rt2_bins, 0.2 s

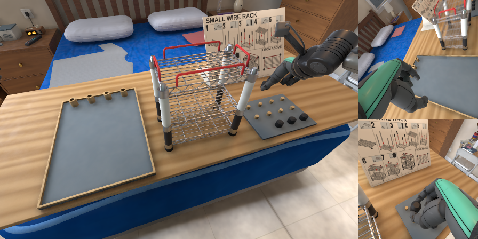R 622 -225 358, 22 35 -91, 85 -53 1, 11, tips 16 27 124, 15 63 125, 6 44 69, -10 41 61, -22 40 55. L 383 434 500, -5 -10 -99, -90 44 0, 27, tips 15 -18 124, 15 -76 125, 6 -44 74, -10 -40 66, -22 -39 60. Base. Head 6 39. Camera 145 8 682, 68 8 -73, 10 -100 -1

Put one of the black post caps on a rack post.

0 144 141 161 128 128 128 255 128 128 128 128 128 128 128 128 128 128 128 128 128 128 128 128 128 128 128 128 128 182 128 128 128 128 128 128 128 128 128 128 128 128 128 128 128 128 128 128 128 128
